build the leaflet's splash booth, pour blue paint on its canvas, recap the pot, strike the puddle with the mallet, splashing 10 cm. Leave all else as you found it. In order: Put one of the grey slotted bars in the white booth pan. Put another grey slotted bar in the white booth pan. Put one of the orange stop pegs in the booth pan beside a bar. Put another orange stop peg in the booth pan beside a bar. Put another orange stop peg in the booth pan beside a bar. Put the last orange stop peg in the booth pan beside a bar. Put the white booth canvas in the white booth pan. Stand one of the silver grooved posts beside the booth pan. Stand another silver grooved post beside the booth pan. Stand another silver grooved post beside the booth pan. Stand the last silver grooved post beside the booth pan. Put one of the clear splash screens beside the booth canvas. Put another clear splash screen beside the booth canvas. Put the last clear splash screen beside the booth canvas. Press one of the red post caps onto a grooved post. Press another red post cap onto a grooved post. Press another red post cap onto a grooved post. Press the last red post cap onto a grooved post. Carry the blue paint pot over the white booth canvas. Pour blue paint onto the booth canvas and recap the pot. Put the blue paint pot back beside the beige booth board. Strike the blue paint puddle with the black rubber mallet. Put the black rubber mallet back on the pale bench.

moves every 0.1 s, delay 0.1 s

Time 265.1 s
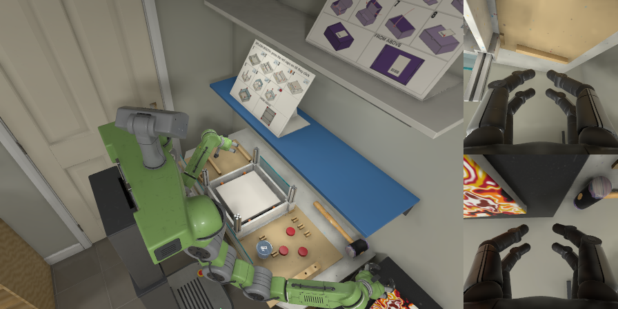C544 R640768355574550545448500586037t518473646i518527646m482527646r482473647e520754345 L498768542544571555422500562017t518517646i518483647m482483647r482517647e432758450

L502511485487493500500
L503516478480488501500
L503517474475485501500
L502514474471483501500
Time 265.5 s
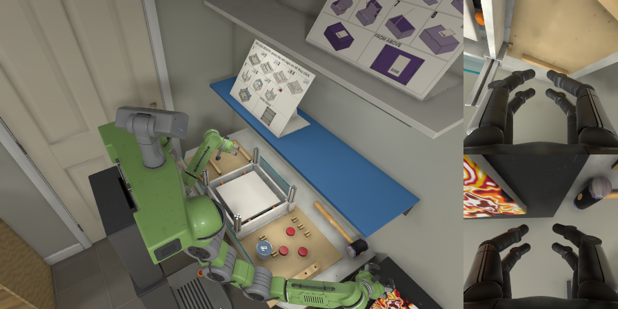C544 R640769355574550545448500586037t518473646i518527646m482527646r482473647e520754345 L499773536539580547416510553017t518517646i518483647m482483647r482517647e433756451

L502509475469483500500
L502505477469483500500
L503503479469483501500
L506500479468483501500
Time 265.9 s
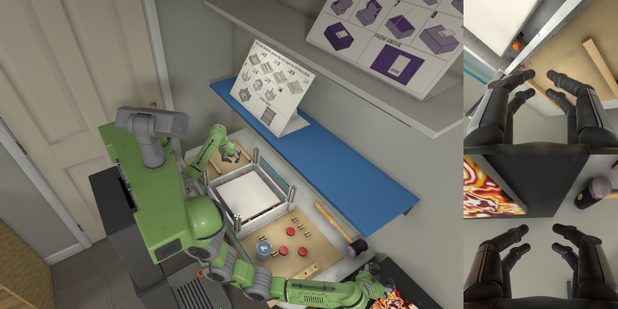C544 R640769355574550545448500586037t518473646i518527646m482527646r482473647e520754345 L500778524530594518406526522017t518517646i518483647m482483647r482517647e438748456

L508497479468484500500
L510496480468484500500
L513495480468484501500
L519493479468485501500
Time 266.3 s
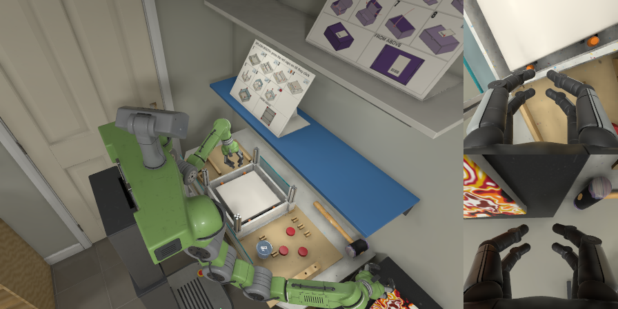C544 R640769355574550545448500586037t518473646i518527646m482527646r482473647e520754345 L504778514529594481405527486017t518517646i518483647m482483647r482517647e442736465

L525492479469486501500
L533492479473487502500
Re501499500 L540494478479489503500e522494515
Re501498500 L544495480487493502500e524503510
